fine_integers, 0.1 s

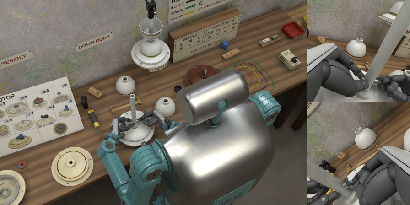R 407 96 939, 34 91 -22, 89 -39 -24, 0, tips 21 44 80, 18 46 123, 6 44 75. L 406 142 954, 4 -87 -49, -100 -5 0, 0, tips 16 -38 124, 16 -57 125, 7 -45 63. Base. Camera -373 444 2452, 47 -26 -84, -46 -89 1
40675,9594,93871,-17357,-9044,-11697,0,2078,4391,8026,1797,4583,12347,595,4367,7460,40639,14180,95364,16196,-15356,9512,0,1557,-3843,12365,1626,-5719,12525,658,-4534,6286,0,0,0

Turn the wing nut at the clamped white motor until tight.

39945,9589,93900,-17340,-9070,-11699,0,2119,4442,8090,1887,3898,12062,597,4344,7421,40592,13966,95330,16196,-15352,9523,0,2084,-6785,10895,2195,-2711,10911,654,-4544,6289,-10,9,3
